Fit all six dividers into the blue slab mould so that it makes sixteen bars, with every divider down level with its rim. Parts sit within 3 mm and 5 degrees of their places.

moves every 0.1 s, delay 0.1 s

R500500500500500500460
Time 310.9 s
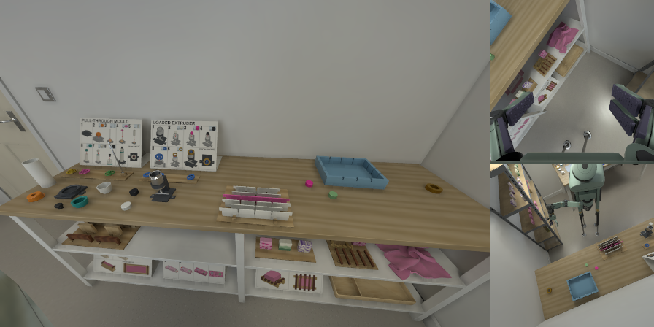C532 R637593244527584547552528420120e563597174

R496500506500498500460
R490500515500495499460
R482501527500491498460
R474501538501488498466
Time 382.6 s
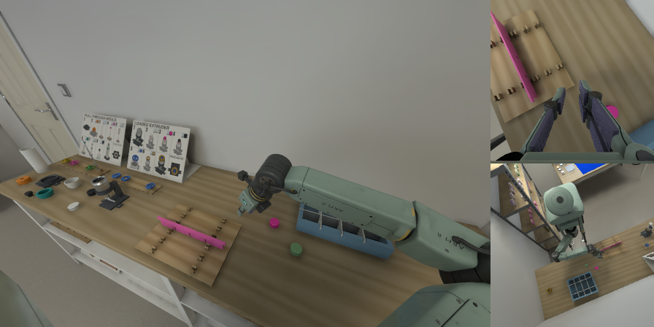C532 R494608349470589535572498569024e588565282

R453500487499481500500
R454500488498481500500
R458500489498483500500
R463501489499486500500
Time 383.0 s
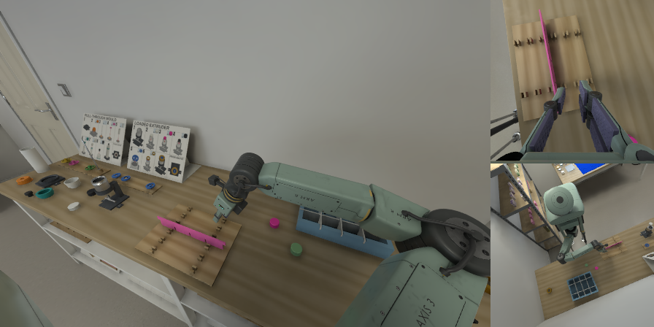C532 R476608344463590525553499585024e581565293

R474506492500490500500
R482511494500493501500
R490514498499496501500
R496514499
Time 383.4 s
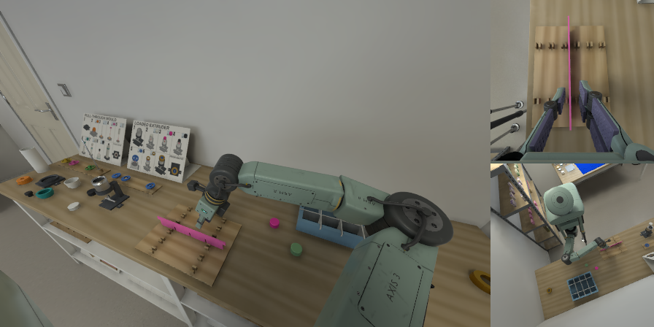C532 R464611340460590517539499592024e574566302

R499511500
R500505500
hold
hold
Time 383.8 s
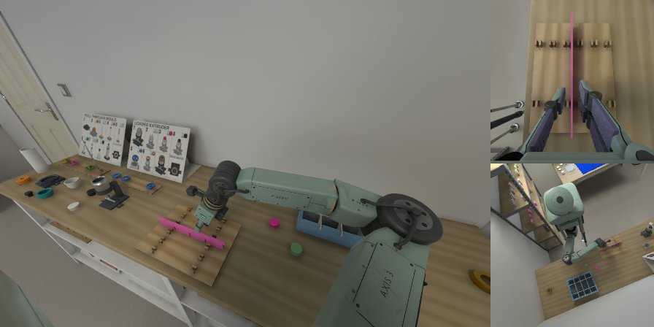C532 R463615340459590516537500593024e574568303

R497507501
R493514502501499500500
R489519504
R488522504
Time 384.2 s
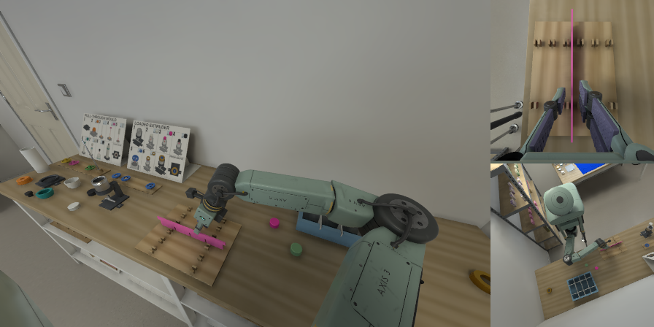C532 R461618341459590516537500593024e573569304

R490520504
R492517503
R495513502
R497510502
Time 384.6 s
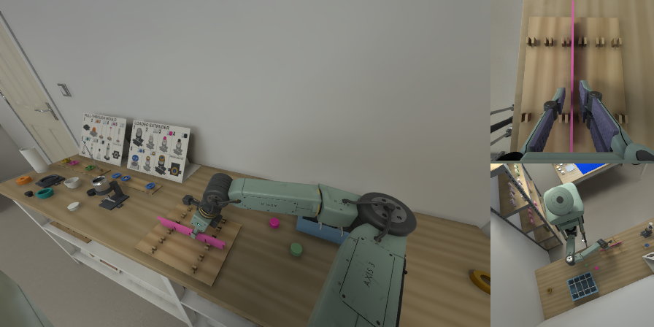C532 R457627342459590516537500593024e569572309

R498504501
hold
R500500500
R501500500500500500476
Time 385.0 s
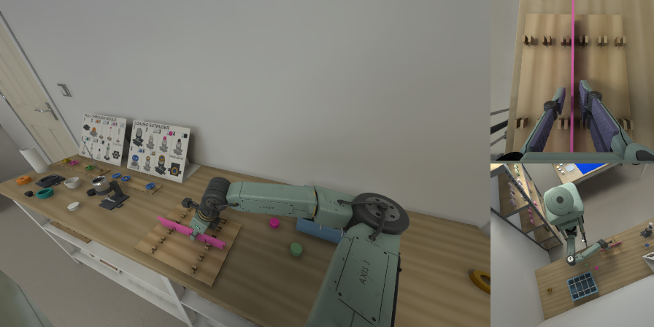C532 R456629343459590517537499593024e569573310

hold
R500500500
hold
hold
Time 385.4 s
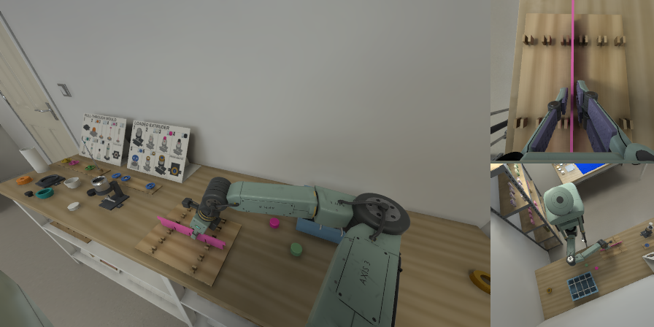C532 R456629343459590517537499593011e569573309

hold
hold
hold
hold
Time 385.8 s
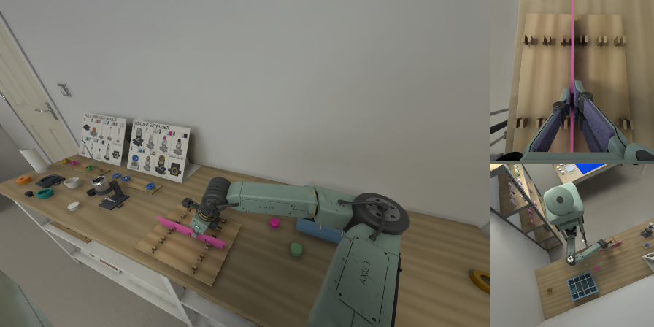C532 R456629343459590517537499593003e569573309

hold
R500489500
R500477500
R501463500e500487498
R505455501
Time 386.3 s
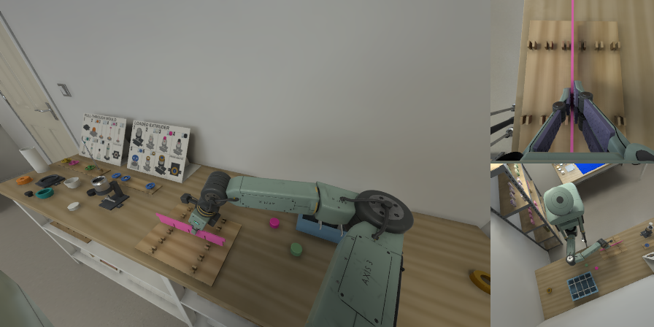C532 R456620343459590517537499593003e569570309

R521461503
R539473505
R551487507
R556496508
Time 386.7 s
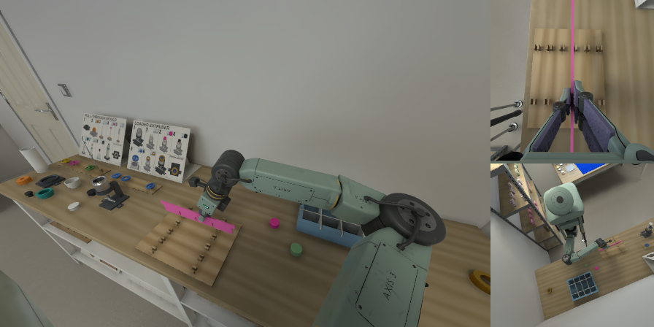C532 R468608344459590517537499593003e574567303

R557500508
R557501508500501500500
R556501507
R558501508
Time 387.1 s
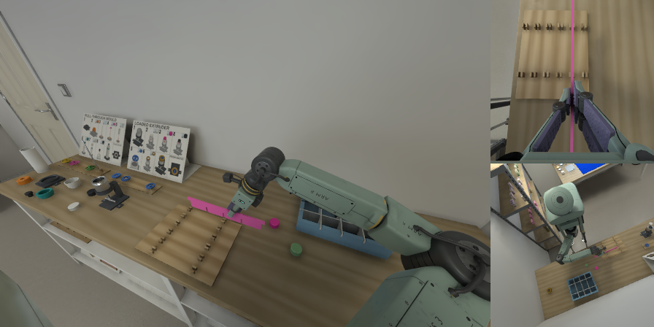C532 R495608348458589517537499593003e589575282

R556501508
R555501508
R556500507
R556500507
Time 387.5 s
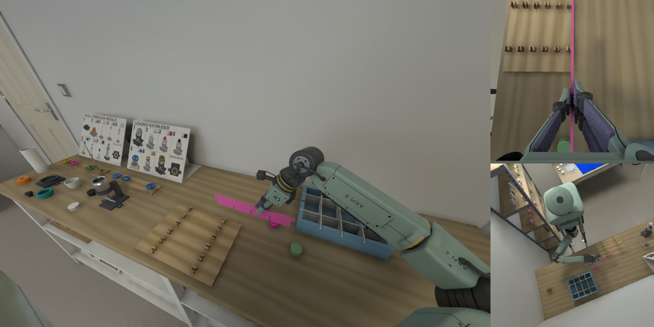C532 R516608350458589517537500593003e593579272

R556500508
R556500508
R557500508500501499500
R556501508
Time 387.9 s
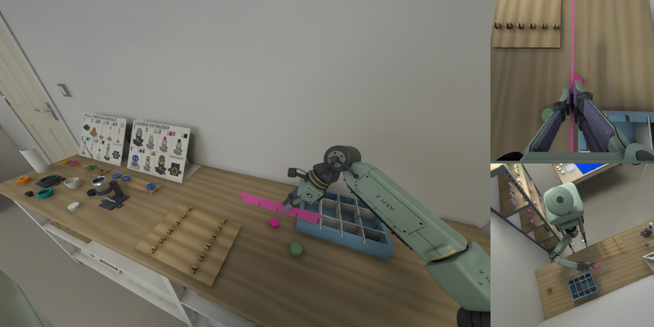C532 R544608354458589517538500593003e596583263

R555501507
R557501508
R556500508
R555500508
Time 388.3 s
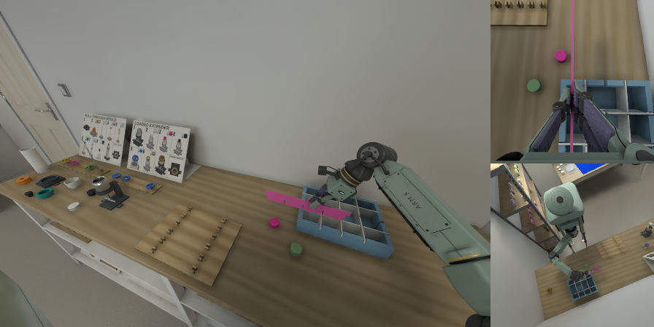C532 R565608357458589517538500593003e596583261

R556500508
R554500508
R551500507500501499500
R546501507
